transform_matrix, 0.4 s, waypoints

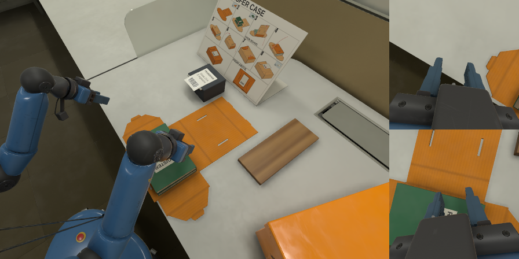R 568 -211 845, 55 0 -84, 0 -100 0, 40. L 569 169 845, 55 0 -84, -1 -100 0, 41. Base. Camera 344 -418 1416, 43 31 -85, 54 -84 -3
right matrix: 0.837 -0.002 0.547 0.568 -0.002 -1.000 -0.001 -0.211 0.547 0.000 -0.837 0.845; gripper: 0.040
left matrix: 0.837 -0.005 0.547 0.569 -0.004 -1.000 -0.004 0.169 0.547 0.001 -0.837 0.845; gripper: 0.041
base: 0.000 0.000 0.000

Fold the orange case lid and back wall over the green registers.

right matrix: 0.838 -0.002 0.546 0.569 -0.001 -1.000 -0.002 -0.210 0.546 0.001 -0.838 0.844
left matrix: 0.838 0.004 0.546 0.571 0.004 -1.000 0.000 0.170 0.546 0.002 -0.838 0.844
base: 0.022 0.035 -0.175
